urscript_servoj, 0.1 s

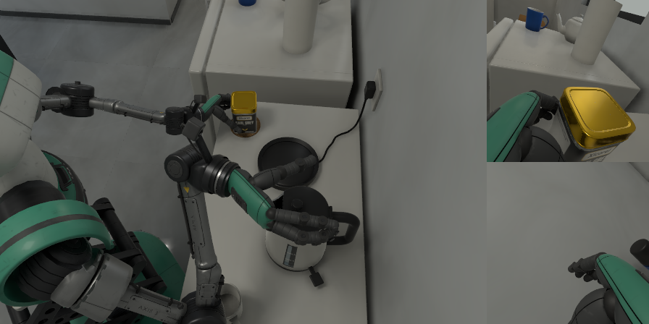R joints 42 43 -6 137 -37 -110 120, 439 -434 442, 88 -48 1, -48 -88 5, 96, tips 15 -12 123, 21 106 124, 4 106 125, -13 107 122, -28 104 102. L joints 49 28 -62 102 -9 -71 138, 617 39 59, 64 -51 -57, -63 -78 -1, 96, tips 15 13 123, 21 -105 125, 4 -106 125, -12 -106 122, -27 -102 104. Torso joints 230. Camera 207 -585 927, 30 46 -84, 80 -60 -4
servoj([0.7321, 0.7506, -0.1039, 2.3913, -0.6504, -1.9274, 2.0941]) # right
rq_move(0) # right
set_thumb([0.015, -0.012, 0.123]) # right
set_index([0.021, 0.106, 0.124]) # right
set_middle([0.004, 0.106, 0.125]) # right
set_ring([-0.013, 0.107, 0.122]) # right
set_little([-0.028, 0.104, 0.102]) # right
servoj([0.8610, 0.4956, -1.0897, 1.7830, -0.1625, -1.2374, 2.4045]) # left
rq_move(0) # left
set_thumb([0.015, 0.013, 0.123]) # left
set_index([0.021, -0.105, 0.125]) # left
set_middle([0.004, -0.106, 0.125]) # left
set_ring([-0.012, -0.106, 0.122]) # left
set_little([-0.027, -0.102, 0.104]) # left
set_torso([0.230])

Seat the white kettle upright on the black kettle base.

servoj([0.8600, 0.4981, -1.0890, 1.7876, -0.1621, -1.2392, 2.4042]) # left
set_index([0.021, -0.106, 0.124]) # left
set_middle([0.004, -0.107, 0.125]) # left
set_ring([-0.012, -0.107, 0.122]) # left
set_little([-0.028, -0.105, 0.102]) # left
